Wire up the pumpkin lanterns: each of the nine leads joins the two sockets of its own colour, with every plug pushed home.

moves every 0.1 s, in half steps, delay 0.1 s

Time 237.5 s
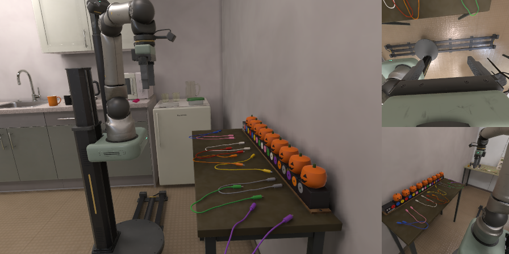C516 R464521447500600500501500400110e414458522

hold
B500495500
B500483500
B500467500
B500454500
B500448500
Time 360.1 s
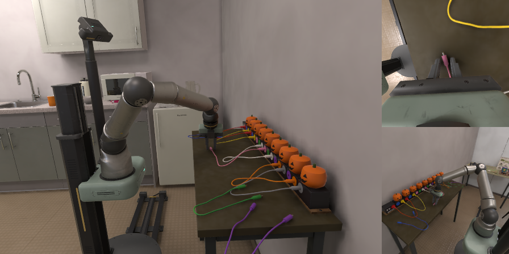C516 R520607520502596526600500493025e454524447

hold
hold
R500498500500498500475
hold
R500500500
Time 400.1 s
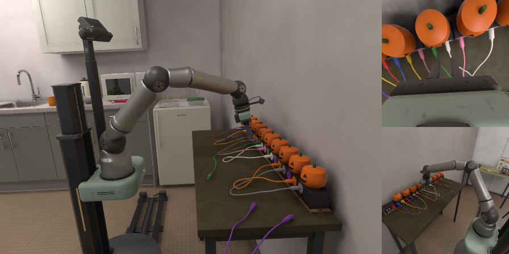C516 R563589503526596495479500402025e465515475

R436492433501554502500e446464500
R438492432500554500500e448466506
R437492435500554500500
R435494436501554502500
R436494433499554503500
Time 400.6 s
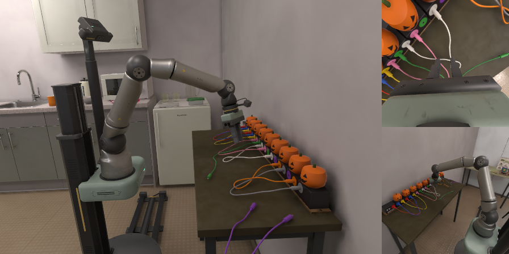C516 R546587485520596483433501426025e450504477

R435492436498554501500
R435492436500554500500
R435492436500552500500
R437492435501552502500
R437492439501552502500
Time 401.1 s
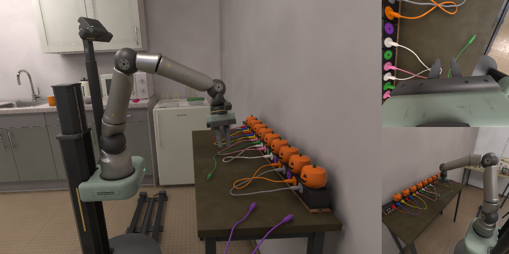C516 R528585467509597475405501468025e438498481

R440494442500548500500
R454496456500538500500
R471496471501526502500
R485498484499512503500e495500493
hold
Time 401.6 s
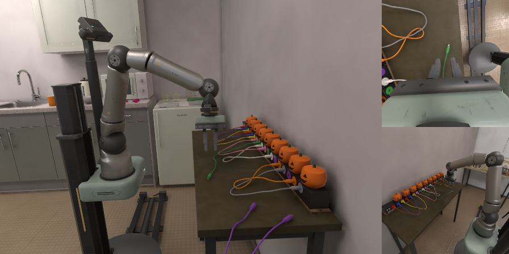C516 R514584453498597475400500507025e432495483

R500500500500500500500
hold
R500504500
R499520498500504500500
R498538494500506500500
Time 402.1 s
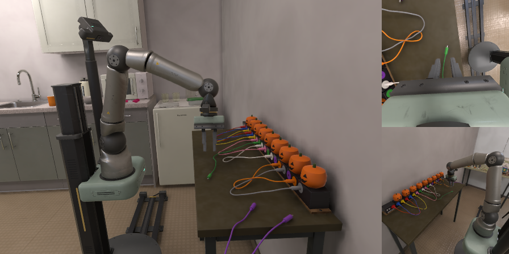C516 R514584453498597475400500509025e431495482

R497558493500508500500
R498568490500510500500
R497572486
R496566484
R497552488
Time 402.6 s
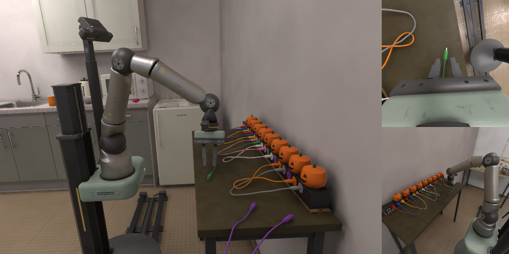C516 R513599450496597475401500516025e437499477

R498536490e512510482
R498518494e506506487
hold
hold
R503500501500502500475
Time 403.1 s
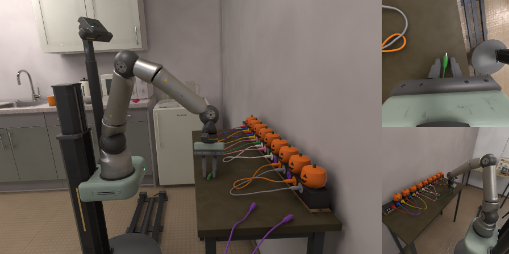C516 R513608448496597475401500516025e440501474

hold
R500500500
hold
hold
hold
R500480504
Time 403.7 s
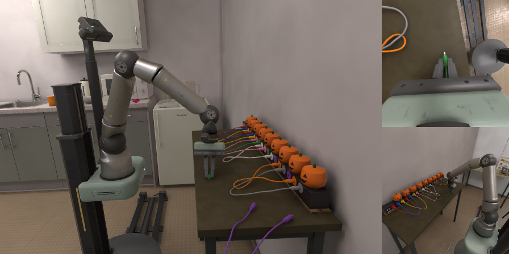C516 R513608448496597475401500517010e441501474

R503458512500498500500
R510438520500492500500
R519432527500484500500
R534448530500470500500
R547474531500456500500
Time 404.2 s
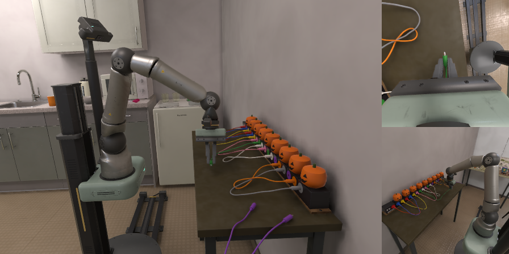C516 R516594453498597474400500507010e437498478

R552492528500448500500e514510486
R552498527500448500500
R552502527500448500500
R553502530500448500500
R552500528500448500500
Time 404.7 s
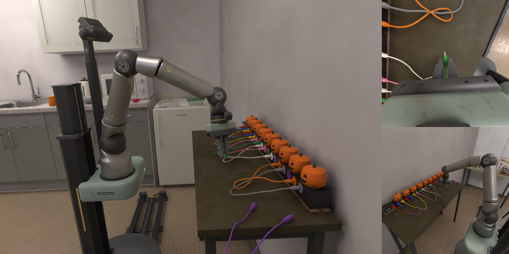C516 R530592461510597476408500460010e440500476

R552500527502448499500
R551502529502448499500
R551502529499448498500e525522471
R552500528499448498500
R550500527500448500500
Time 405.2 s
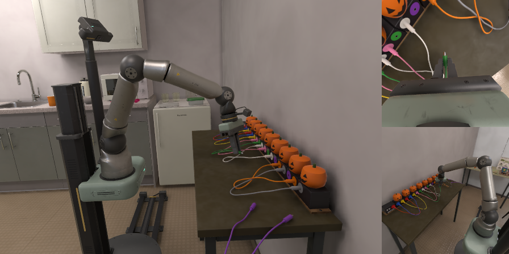C516 R544593469520597484439500421010e447505470

R551502529500448500500
R551502529500448500500
R551502531500448500500
R551508529500450500500
R552522522500460500500
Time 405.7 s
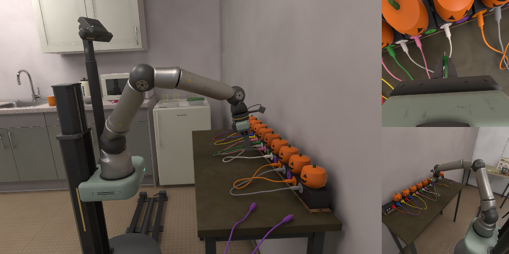C516 R558593477525597496484500401010e456514463

R552534516500472500500e550552484
R545528510500486500500
R536516503
R520506501
hold
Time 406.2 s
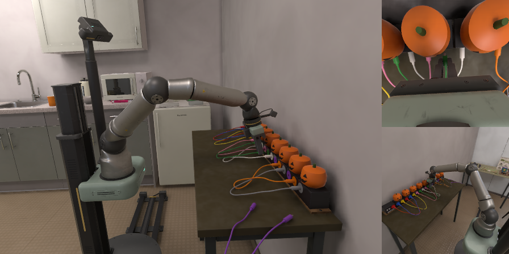C516 R570599480525597500502500400010e468525461

hold
hold
R504498500
R513498499502500499500
R518500501501500497500
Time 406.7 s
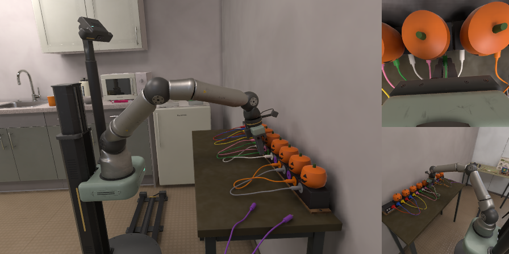C516 R571599480525597500502500400010e469526461

R522500502500500496500
R529500503500500494500
R536502503501500491500
R536502503
hold
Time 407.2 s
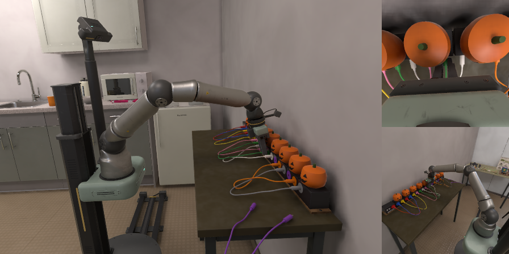C516 R574599480525597500502500400010e472528462

hold
R513500501500500494500
R502500499501500497500
R498500501
R498500501
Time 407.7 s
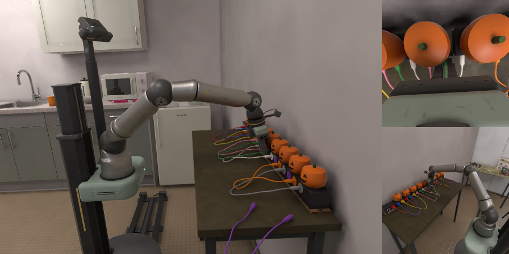C516 R574599480525597501502500400010e471528462

hold
hold
R498500501500500500515
hold
hold
hold
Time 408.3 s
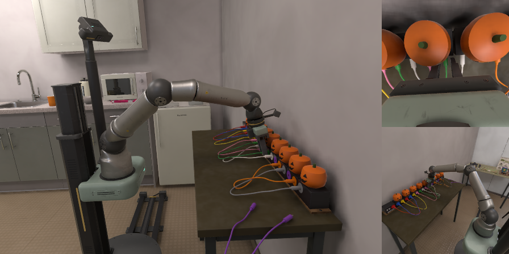C516 R573599480526597501502500400025e471527462

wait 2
R496482500
R487464494500498500500
R472456474500486500500e469482478
R456464451500472500500e454486456
R444480432500460500500e444492441
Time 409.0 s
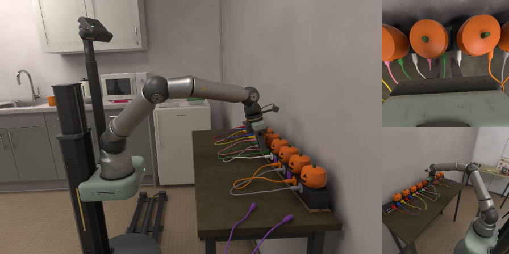C516 R570593478526597502506500400025e467524460

R441492423500452500500e441500433
R440500414500448500500e443510433
R438502415500448500500e446516436
R438504417501450502500e449522438
R440502416501450502500e453526443
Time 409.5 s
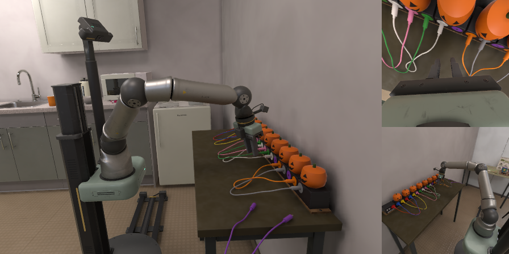C516 R554590457523597512548500412025e451525443

R441502418500452500500e456528451
R444502425500454500500
R458502444500464500500
R474502463500476500500
R486500482
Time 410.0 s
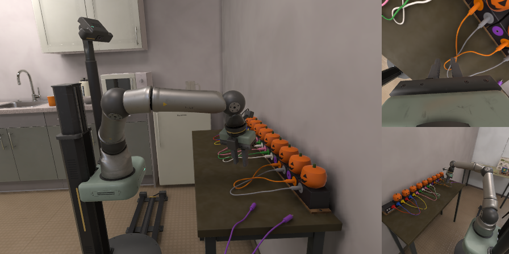C516 R539591436516596521580500440025e440532431

R495500493
hold
hold
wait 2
B500496500
B500485500
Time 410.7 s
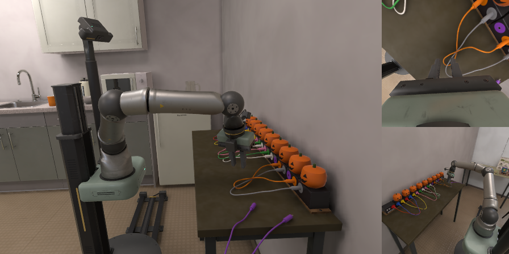C516 R537591434515597522583500444025e439532430

B500470500
B500457500
B500448500
B500444499
B500446499
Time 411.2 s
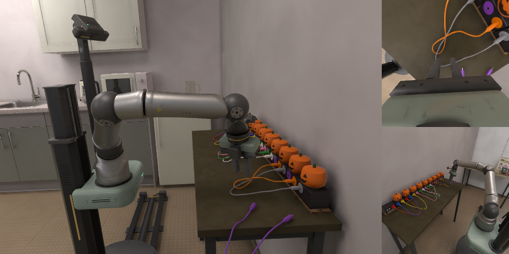C516 R538591416515597521583500444025e439532412

B500453499
B500465500
B501480500
hold
hold
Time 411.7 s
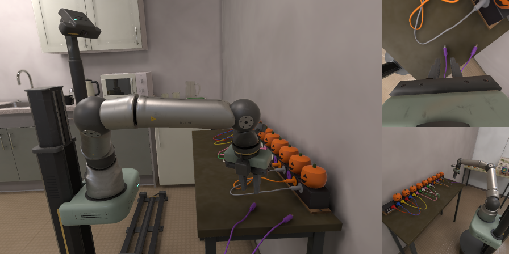C516 R538591393515597522583500444025e439532389

hold
hold
hold
R501520502509498494500
R504542505515496490500
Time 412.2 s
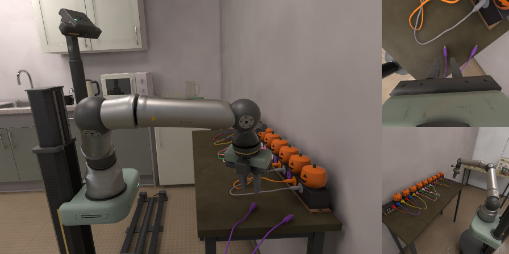C516 R538591394515597521583500444025e439532390

R508558510511498491500
R512562519507498495500
R511554517
R508540510
R505518507
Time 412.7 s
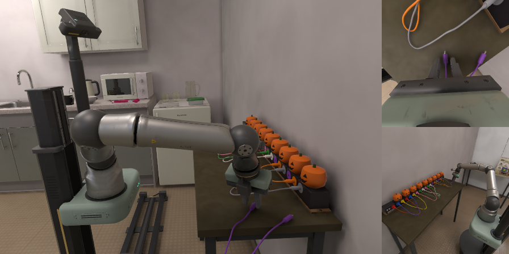C516 R540605397520593530584500445025e439540385

hold
hold
R498500501
hold
R500500500500500500475
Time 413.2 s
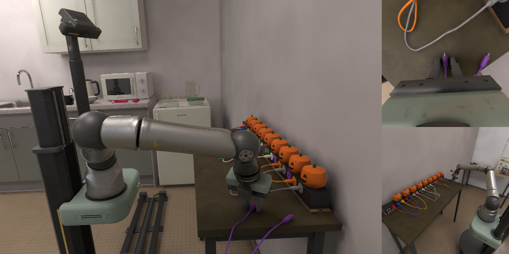C516 R541607398520593530584500445025e440541384

hold
hold
hold
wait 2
R496482495
R490462491e487490501
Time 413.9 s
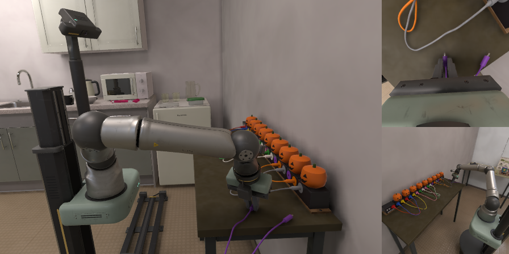C516 R541607398520593530584500445010e440541384

R473446498e471476503
R453442512500502500500e454460508
R435454542e436448513
R425478565e429448516
R423488577499502503500e430450520
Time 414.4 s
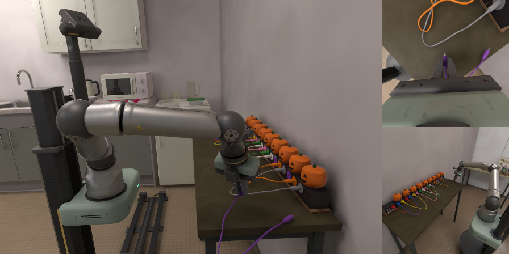C516 R531595401520593530583499445010e429532386

R425490582499504503500
R440492591501510502500
R458494599500516500500
R482496604500522500500
R501498608501526502500
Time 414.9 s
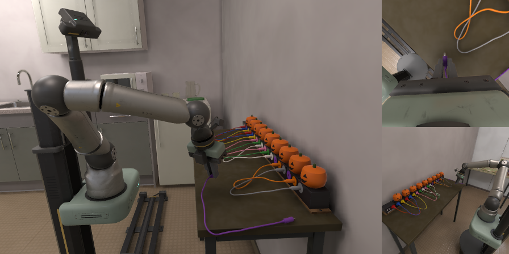C516 R514592424522594527579499438010e414517396

R521500604501532502500
R539500590502540499500
R567500548502544499500e559470565
R591500502500544500500e571492542
R600498466499540498500e575508519
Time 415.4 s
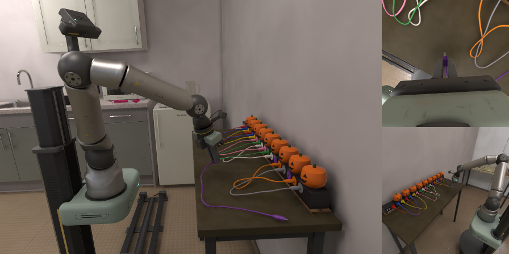C516 R522592448529594519554500416010e424504416

R601498450499538498500e571518506
R600500442500538500500e574528500
R600502442500536500500
R597502441499534498500
R594508445497532499500
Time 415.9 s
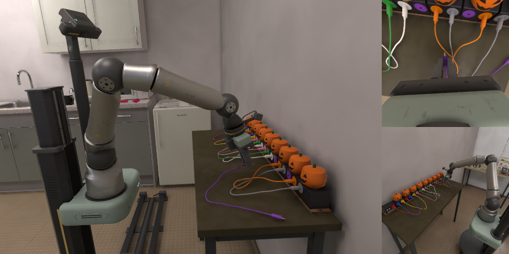C516 R549592436533594508520501402010e444510418

R579522461497524499500
R565536478499514498500
R547530488
R535518495
R518506497
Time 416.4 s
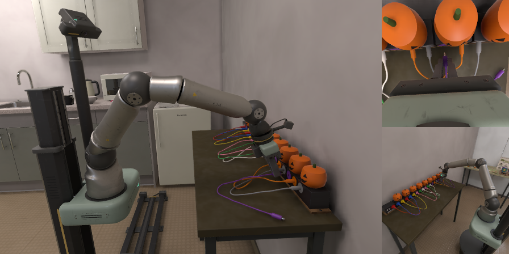C516 R569598428535594501502500400010e461520419

hold
hold
hold
R507500501
R514500503
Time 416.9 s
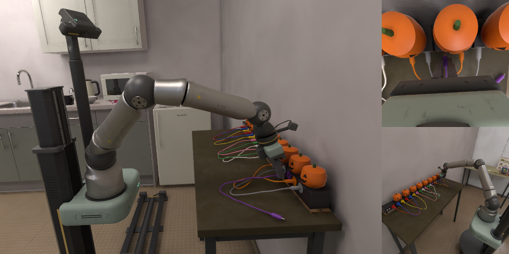C516 R571599427535594501502500400010e463522419

R519502503e514516498
R522500502498502496500e514514498
R532500504500500494500
R538502504501500491500
R536504505
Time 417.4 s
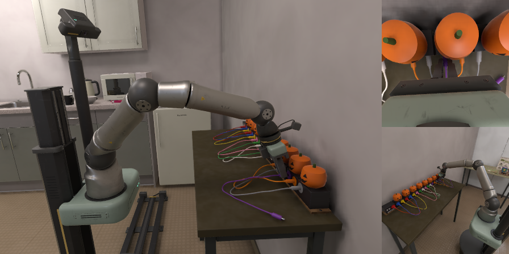C516 R574599428533594500501499400010e467525419

hold
hold
R514502503502500495500
R502500499501500497500
R498500501
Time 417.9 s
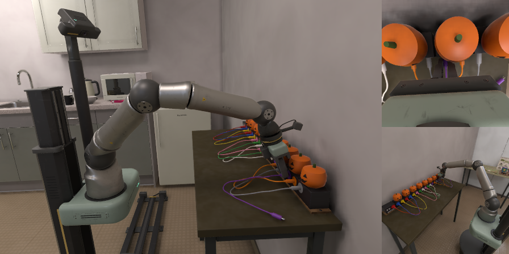C516 R575599428534594500501500400010e467525419

R498500501500500500500
hold
hold
R498500501500498500515
hold
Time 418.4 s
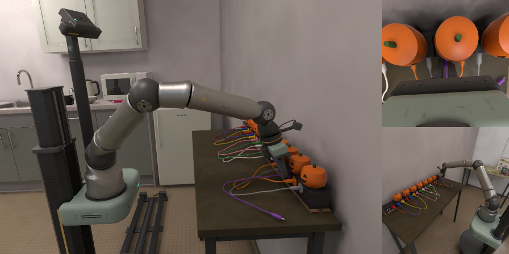C516 R575599428535594500501500400010e466524419

hold
hold
hold
hold
R494482500
R485464495500504500500
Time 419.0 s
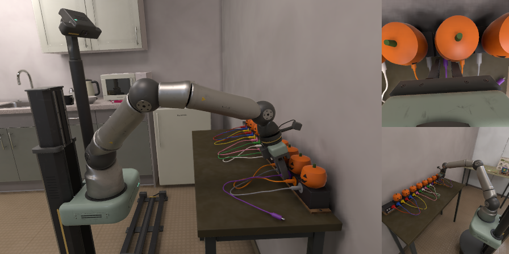C516 R574598428534594501502500400025e466524419

R471462471501518502500
R460474443502532504500
R454490424500544506500
R455502415500550506500
R456510412502552506500e482492492
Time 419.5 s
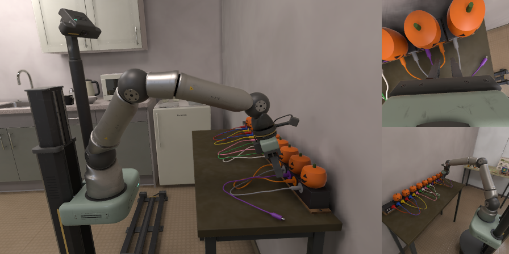C516 R565592415531595492475500403025e459517420

R453510411502552506500e485496489
R457510416502548506500
R460508423502546506500
R467506440502536504500
R480504463501524502500
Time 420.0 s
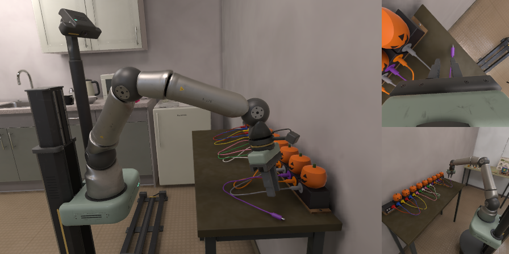C516 R553594392520596483435500424025e455516418

R491502482
R498502494
R500500500500500500500
hold
R500502500
R504514498
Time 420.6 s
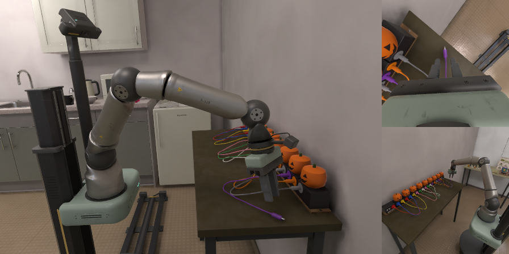C516 R551594388518597482429500430025e455516418

R507530495
R510546492
R509552490
R508546493
R507530495
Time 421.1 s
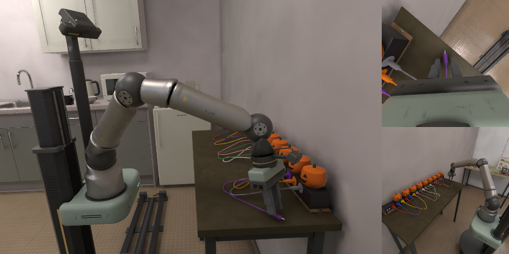C516 R553605387518597482429500430025e458520416

R503514497
hold
hold
R500500500
R500500500500500500475
hold
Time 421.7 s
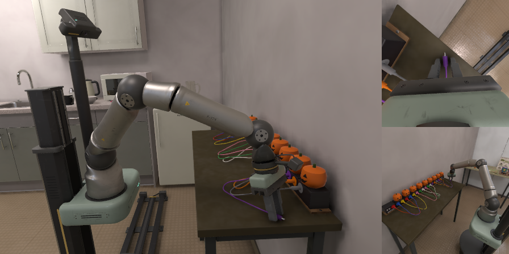C516 R554608386518597482429500429025e460521415

hold
hold
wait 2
R497480503e492494497
R493458509
R489436522500498500500
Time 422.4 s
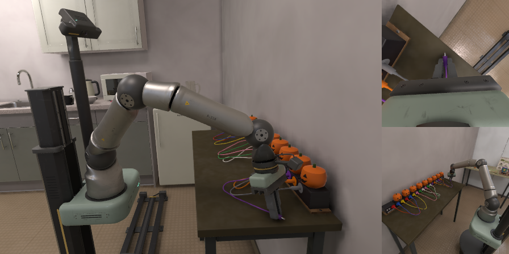C516 R554606386518597482429500429010e459521415

R492432538501492502500
R502448568500480500500
R512476599500468500500
R518492614500464500500e500488522
R521500615503462501500
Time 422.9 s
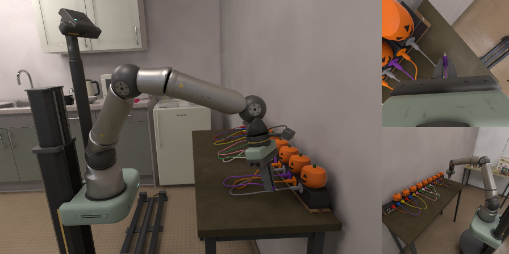C516 R553592401521597484440500420010e454513421

R521502615503462501500
R521502617500462500500
R520500617499462498500
R521500615502462499500e520506518
R521500617502462499500e528512515
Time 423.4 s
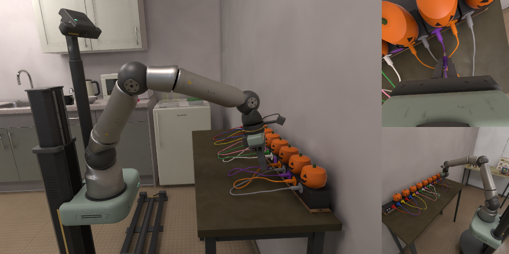C516 R559593433525597493472500404010e458512428

R523506609500464500500e533516517
R528520584500472500500
R534534551500482500500
R538532524
R533518508
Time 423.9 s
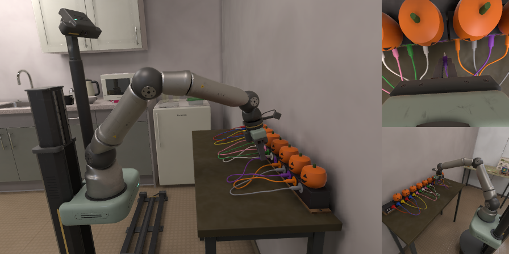C516 R566596458526597500501500400010e467518432

R520506501
hold
hold
hold
R508502499
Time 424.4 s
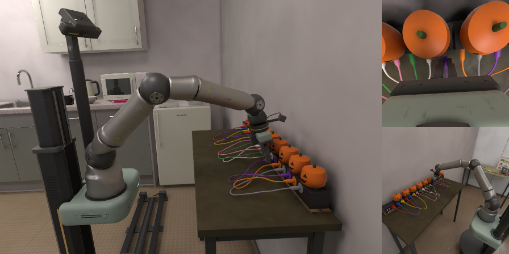C516 R571599459526597500501500400010e471521433

R514502498
R519502499499498498500
R522500500500498496500
R530500501501500493500
R537502500501500491500
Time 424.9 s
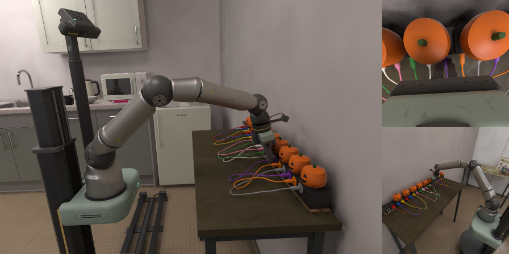C516 R573599459525597501502500400010e474523433

R537502500500500489500
hold
hold
R514500498500500494500
R502500499501500497500
R499500498
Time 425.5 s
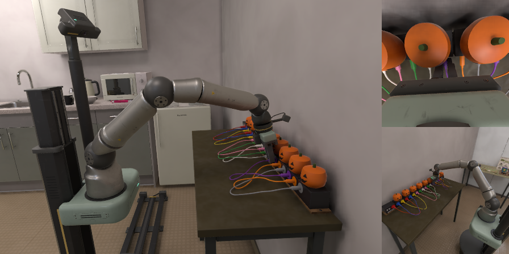C516 R574599459525597500502500400010e475524434

hold
hold
R500500500500502500515
hold
hold
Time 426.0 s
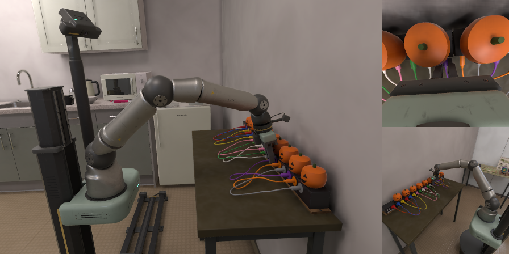C516 R574599459526597501502500400024e474524434

hold
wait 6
R494480500
R486456502
R472432501e467470498
R458420498e454460497
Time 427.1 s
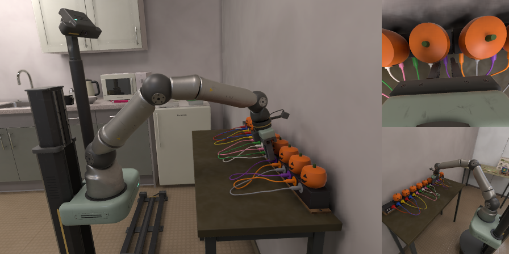C516 R573594459526597501501500400025e472521434

R443412497e440448501
R437416500e434446503
R448434500
R463456500
R481478501
